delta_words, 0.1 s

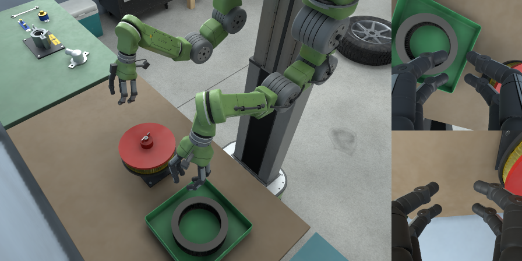R -271 780 806, -26 95 -18, 57 0 -82, 46, tips 18 -31 146, 18 31 147, -18 31 147, -18 -31 146. L -27 761 447, -26 94 -22, -88 -13 45, 24, tips 18 20 146, 18 -20 147, -18 -20 146, -18 20 146. Base. Camera 983, 0 77 63, 100 0 0

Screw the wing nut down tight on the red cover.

done
